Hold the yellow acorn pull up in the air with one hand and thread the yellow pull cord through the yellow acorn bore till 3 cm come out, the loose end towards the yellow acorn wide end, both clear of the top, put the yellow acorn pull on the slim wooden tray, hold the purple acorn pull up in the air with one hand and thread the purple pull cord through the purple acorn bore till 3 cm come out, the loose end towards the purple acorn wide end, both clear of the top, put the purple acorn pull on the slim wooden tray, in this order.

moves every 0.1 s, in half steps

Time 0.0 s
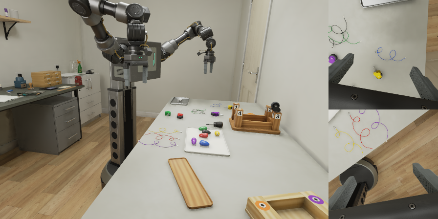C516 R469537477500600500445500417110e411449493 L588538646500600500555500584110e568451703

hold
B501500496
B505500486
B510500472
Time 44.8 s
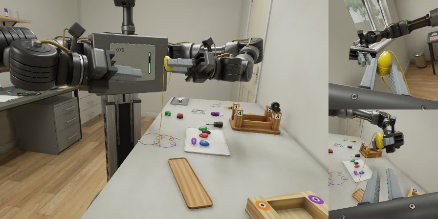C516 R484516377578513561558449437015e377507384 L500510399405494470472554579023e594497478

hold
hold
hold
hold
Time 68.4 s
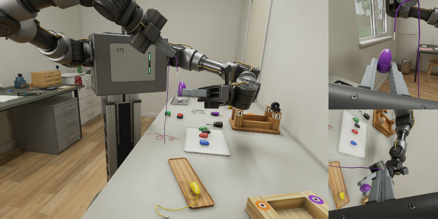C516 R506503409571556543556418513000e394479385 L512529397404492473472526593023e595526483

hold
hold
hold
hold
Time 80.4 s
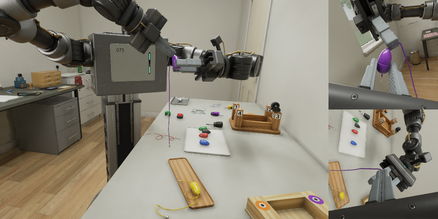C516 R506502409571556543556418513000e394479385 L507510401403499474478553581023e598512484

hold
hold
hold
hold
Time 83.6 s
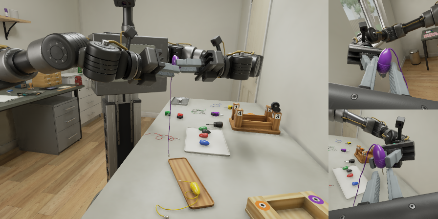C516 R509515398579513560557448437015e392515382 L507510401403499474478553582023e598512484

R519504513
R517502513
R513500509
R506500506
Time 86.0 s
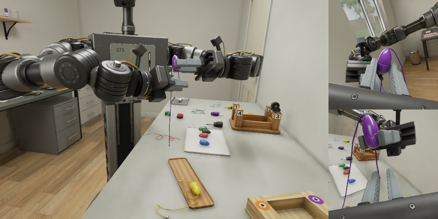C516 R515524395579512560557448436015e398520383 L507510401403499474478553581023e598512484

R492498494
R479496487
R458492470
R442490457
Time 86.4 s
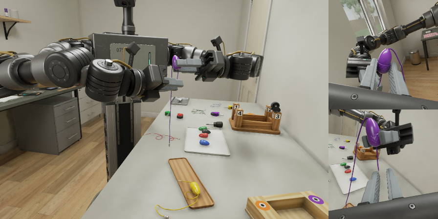C516 R509523391579512560557448436015e395519383 L507510401403499474478553581023e598512484

R425488444
R414488437
R423488442
R442488457
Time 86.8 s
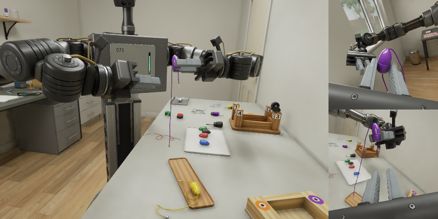C516 R494521379579512560556448436015e385514383 L507510401403499474478553581023e598512484

R469494478
R487498491
hold
hold
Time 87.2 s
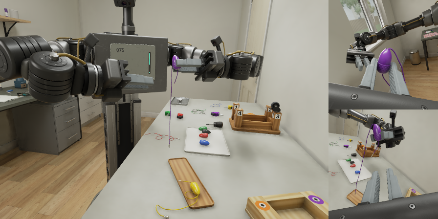C516 R491520377579512560557448436015e383513383 L507510401403499474478553581023e598512484

hold
hold
hold
hold
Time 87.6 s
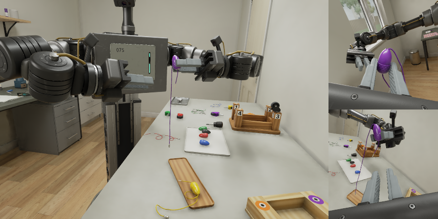C516 R491520377579512560557448436015e383513383 L507510401403499474478553581023e598512484

hold
hold
hold
hold
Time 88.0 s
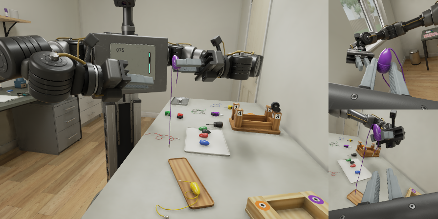C516 R491520377579512560557448436015e383513383 L507510401403499474478553581023e598512484

hold
hold
hold
hold
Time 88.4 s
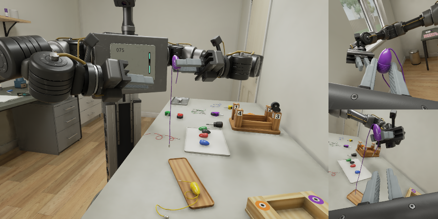C516 R491520377579512560557448436015e383513383 L507510401403499474478553581023e598512484

L504500502502498500500
L510498501504494500500
L516498503506488498500
L522498505508484496500
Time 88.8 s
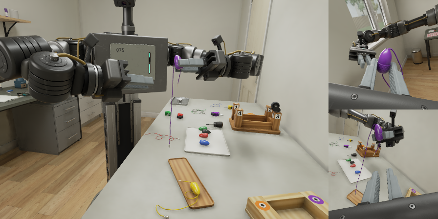C516 R491520377579512560557448436015e383513383 L509510402405501469474551582023e599512486

L531500508512478495500e522484539
L537500508514474497500e525482547
L545502510518470497500
L551502511520466497500
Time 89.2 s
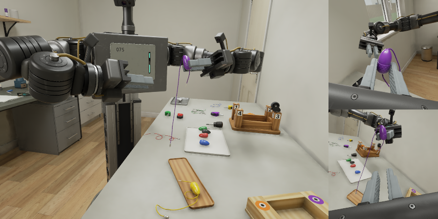C516 R491520377579512560557448436015e383513383 L517510403413507452459543580023e604508495

L559502513524458497500
L563504512526454497500
R500498502 L569506514528452496500
L571508516528450498500
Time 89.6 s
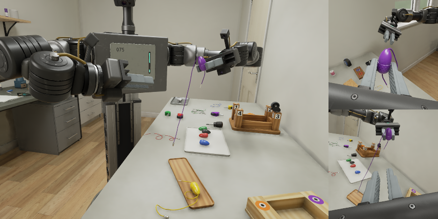C516 R491520377579512560557448436015e383512383 L531511406432520429436530570023e609504508

L573512516528448502500
L571514516528448504500
L569518514528450506500e504464534
Re494492500 L565524514526452507500
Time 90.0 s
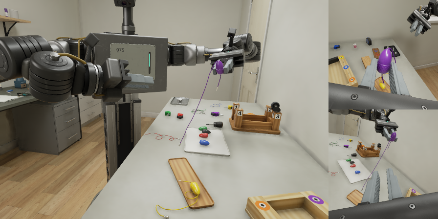C516 R491520377579512560557448436015e383513383 L545515409459533415413516547023e611498518

L555534513526454507500
L545540513524456507500
L531550512522460507500
L517560509520466507500
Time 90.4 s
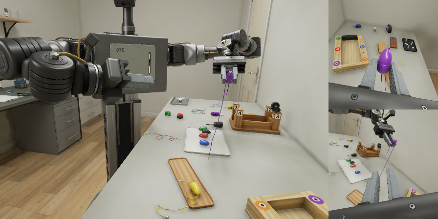C516 R491520378579512560557448436015e382511383 L553523412483545412402505522023e610493518

L502568506518470505500
L490572507516474503500
L478580505514476503500
L468586506512480501500e471494409
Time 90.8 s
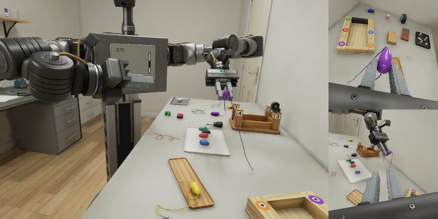C516 R491520377579512560557448436015e382511383 L551539413497554416400501504023e607492506

L456592502512482501500
L446594503514486501500
L442592501516488501500
L442588503520488501500
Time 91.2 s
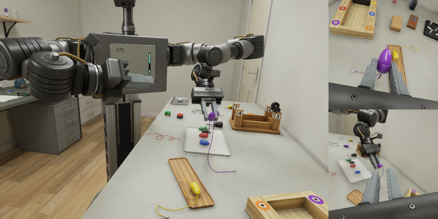C516 R491520377579512560557448436015e382512383 L540558413504562422400500494023e598493484

L446584503524488501500
L448580503526488501500
L450578501530490502500e419504418
L452574501534492504500
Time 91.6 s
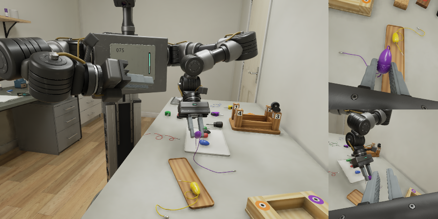C516 R491520377579512560557448436015e382512383 L530574414509576436401501487023e580493463

L456568498536492506500
L460562496539494508500
L465554492539494508500
L471550490539496508500
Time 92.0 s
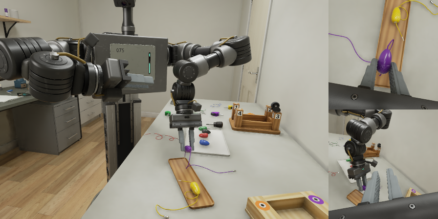C516 R491520377579512560557448436015e382512383 L522586412507591458402500482023e571497455

L477544489536498506500
L481536489532498506500
L485528489526498505500
L489524489520500505500
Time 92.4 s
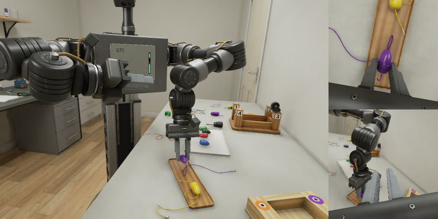C516 R491520377579512560557448436015e382512383 L518594410504598479402500481023e565502451

L495518488516500503500
L497514488512500503500
L500510492508500502500
L500506496506500502500
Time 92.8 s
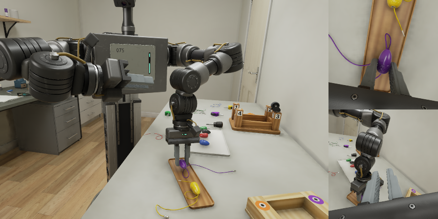C516 R491520377579512560557448436015e382512383 L518597408502599487402500481023e562504449

L502502498
hold
hold
hold
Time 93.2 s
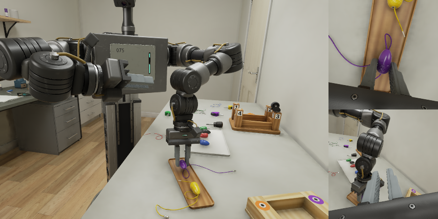C516 R491520377579512560557448436015e382512383 L518597408502599488402500481023e562504449

hold
hold
hold
hold
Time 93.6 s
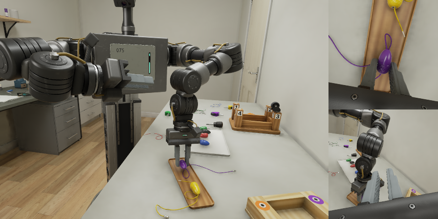C516 R491520377579512560557448436015e382512383 L518597408502599488402500481023e562504449

hold
hold
hold
hold
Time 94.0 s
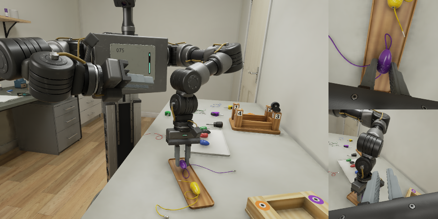C516 R491520377579512560557448436015e382512383 L518597408502599488402500481023e562504449

L500504500
L500508500
L500510500
L500510500
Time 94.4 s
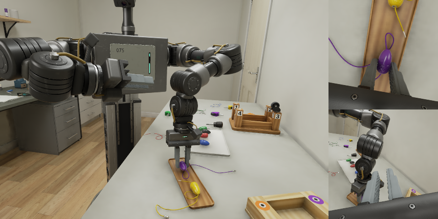C516 R491520377579512560557448436015e382512383 L518598408502599488402500481023e561505449

L500510500
L500512500
L500510500
L500510502
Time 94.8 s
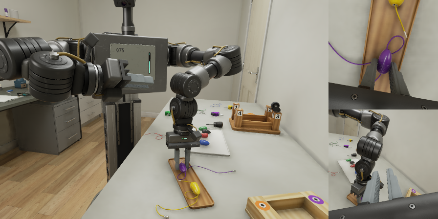C516 R491520378579512560557448436015e382512383 L518600408502599488402500481023e561507449

L500500500
hold
hold
hold
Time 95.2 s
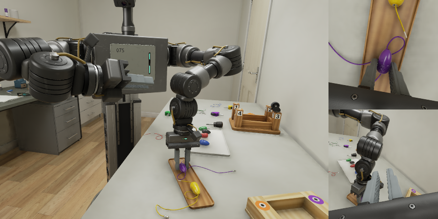C516 R491520377579512560557448436015e382512383 L518600408502599488402500481023e561507449

hold
hold
L500502502
L500504502500500500510
L500504500
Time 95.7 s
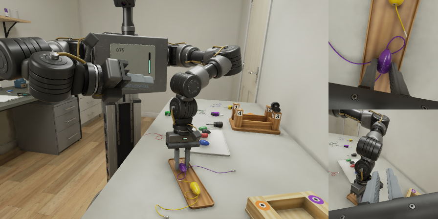C516 R491520377579512560557448436015e382512383 L518600408502599488402500481024e561507449

L500504500
hold
L500498500
L500484500
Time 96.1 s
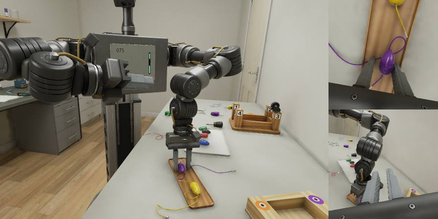C516 R491520377579512560557448436015e382512383 L518600408502599488402500481033e561507449

L500466502
L502444502
L504430504
L509422510e507426510
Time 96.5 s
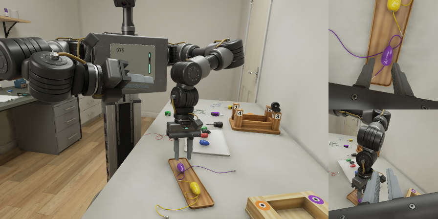C516 R491520377579512560557448436015e382512383 L519589408502599488402500481033e563501450

L513418513e509414516
L519418519e511406523
L521422525e516416529
L526424529
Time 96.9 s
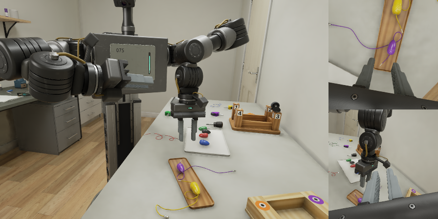C516 R491520377579512560557448436015e382512383 L522573412502599488402500481033e565483454

L528428530
L528438526
L521454521
L513474513
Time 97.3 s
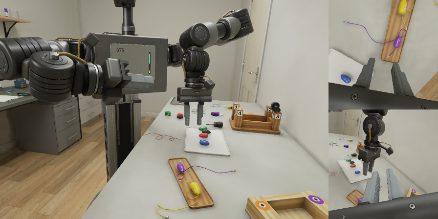C516 R491520378579512560557448436015e382512383 L527561417502599488402500481033e571474461

hold
hold
hold
L500500500
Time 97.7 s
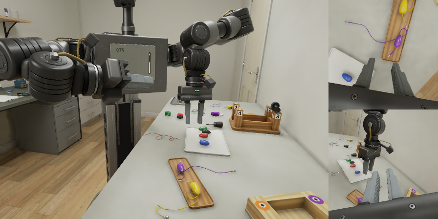C516 R491520377579512560557448436015e382512383 L527561418502599488402500481033e571473462

hold
hold
hold
hold
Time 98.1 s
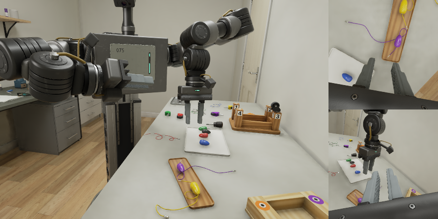C516 R491520377579512560557448436015e382512383 L527561418502599488402500481033e571473462

hold
hold
hold
hold
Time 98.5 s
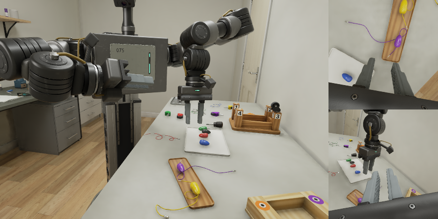C516 R491520377579512560557448436015e382512383 L527561418502599488402500481033e571473462

done
